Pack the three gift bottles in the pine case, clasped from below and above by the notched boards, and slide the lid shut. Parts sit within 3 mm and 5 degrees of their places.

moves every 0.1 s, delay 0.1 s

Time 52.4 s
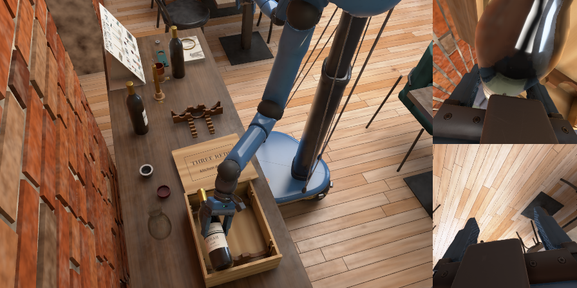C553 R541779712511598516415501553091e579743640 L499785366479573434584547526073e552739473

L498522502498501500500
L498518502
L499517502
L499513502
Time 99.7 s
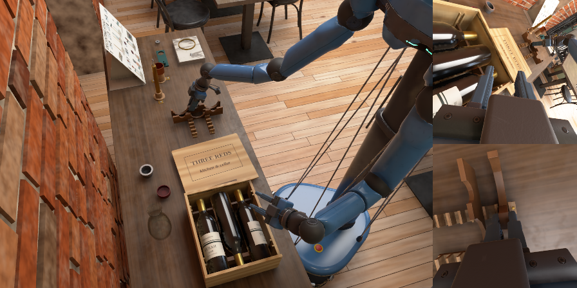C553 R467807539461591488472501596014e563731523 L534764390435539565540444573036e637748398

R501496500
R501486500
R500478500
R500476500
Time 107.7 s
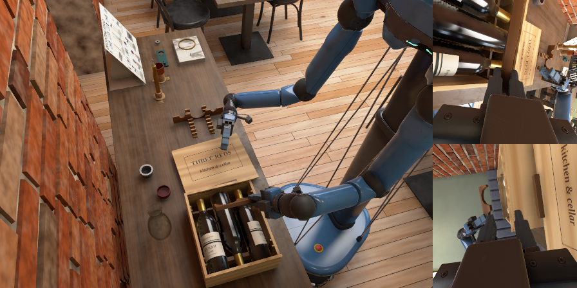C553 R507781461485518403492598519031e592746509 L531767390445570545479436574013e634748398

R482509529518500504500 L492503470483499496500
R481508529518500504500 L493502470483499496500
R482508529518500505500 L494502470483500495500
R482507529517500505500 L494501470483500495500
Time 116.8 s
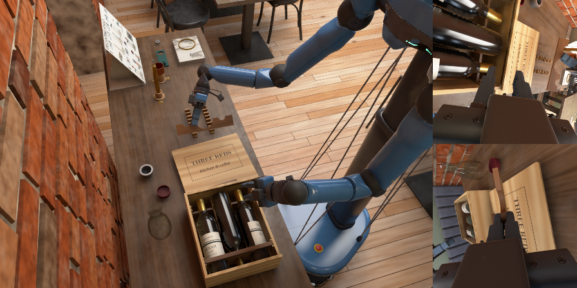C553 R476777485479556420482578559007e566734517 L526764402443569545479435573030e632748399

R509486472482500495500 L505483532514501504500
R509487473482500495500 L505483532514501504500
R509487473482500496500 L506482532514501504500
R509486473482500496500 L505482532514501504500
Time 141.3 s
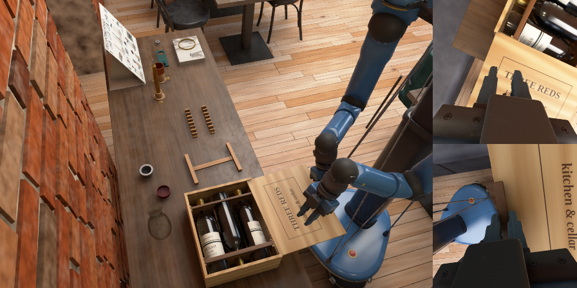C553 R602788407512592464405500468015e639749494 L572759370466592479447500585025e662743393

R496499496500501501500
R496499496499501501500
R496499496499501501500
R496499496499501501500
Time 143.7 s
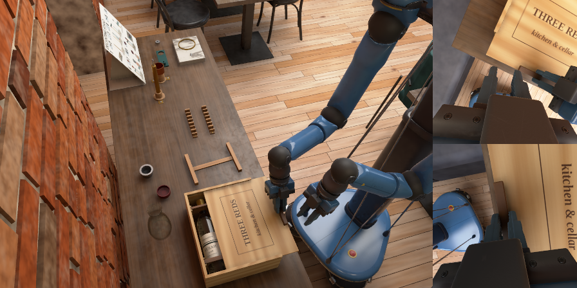C553 R557788391510592463404499472015e610742467 L572759370466592479447500585025e662743393

R477498494
R485498496
R490498497
R492499498
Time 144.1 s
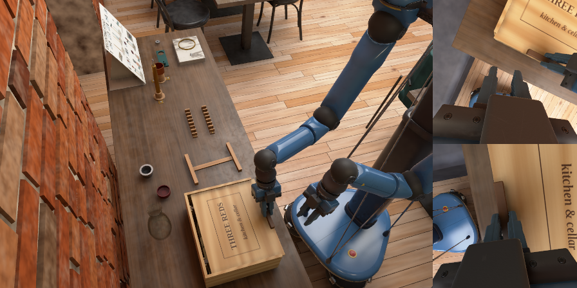C553 R547788388510592463404499472015e602737462 L572759370466592479447500585025e662743393

R493499498
R496498499
hold
R499499500
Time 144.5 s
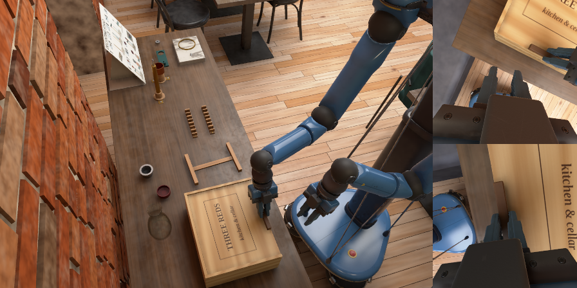C553 R544788387510592463404499472015e600736460 L572759370466592479447500585025e662743393

hold
R499500500500500500520
hold
hold
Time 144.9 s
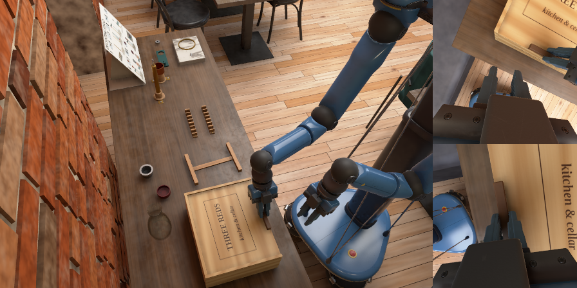C553 R544788387510592463404500472015e600736460 L572759370466592479447500585025e662743393

hold
hold
hold
R501498501
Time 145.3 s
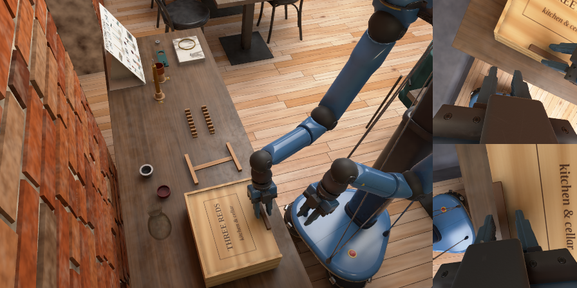C553 R543788387510592463404499472035e600736460 L572759370466592479447500585025e662743393

R500490504
R500481508
R500472513500500501500
R502468517501501502500
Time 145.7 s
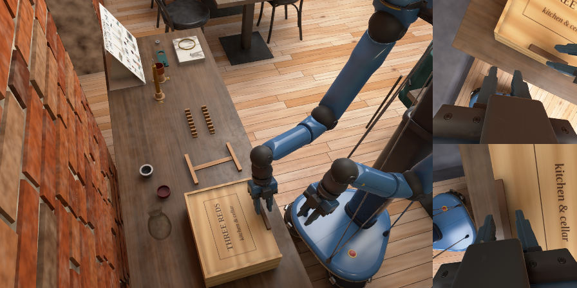C553 R543782390510592462404499472035e600736461 L572759370466592479447500585025e662743393

R509474520502502507500
R518482523503503512500
R523486525503504515500
R525486526503504515500
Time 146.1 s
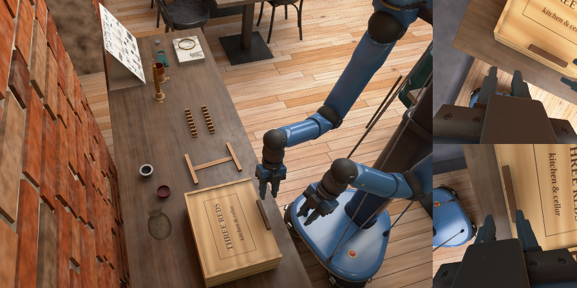C553 R548771399496594465404486476035e607741467 L572759370466592479447500585025e662743393

R523487525503504514500
R519488521502504512500
R515491516502503509500
R510494512502502507500
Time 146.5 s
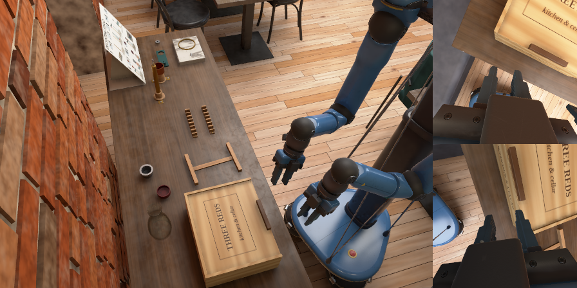C553 R557766409475592469407468481035e622747477 L572759370466592479447500585025e662743393

R505497506
hold
hold
R500500500
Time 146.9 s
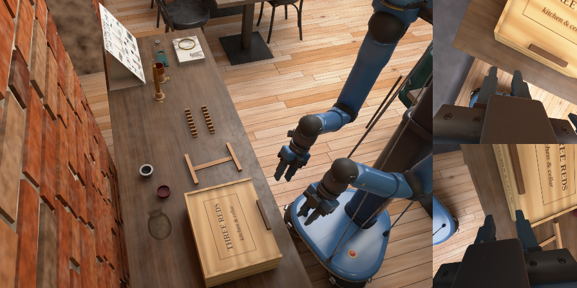C553 R559764412470591470409464482035e627748480 L572759370466592479447500585025e662743393

hold
hold
R500501501
hold
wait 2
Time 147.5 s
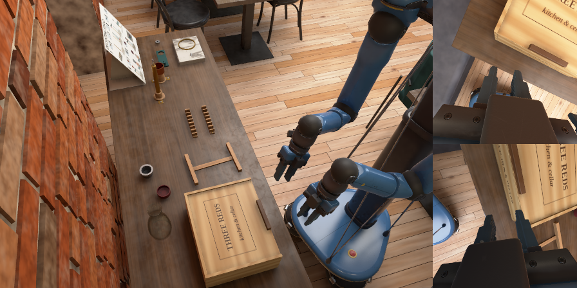C553 R559765412470591470409464481035e627748480 L572759370466592479447500585025e662743393

hold
hold
hold
hold
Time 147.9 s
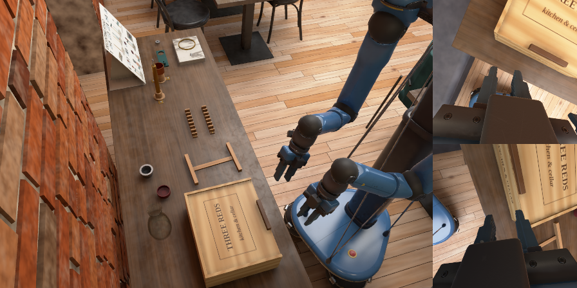C553 R559765412470591470409464481035e627748480 L572759370466592479447500585025e662743393

hold
hold
hold
hold
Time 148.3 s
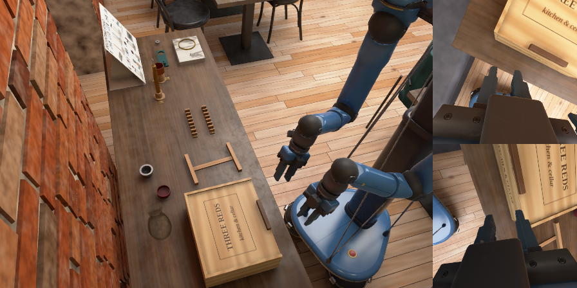C553 R559765412470591470409464481035e627748480 L572759370466592479447500585025e662743393

done
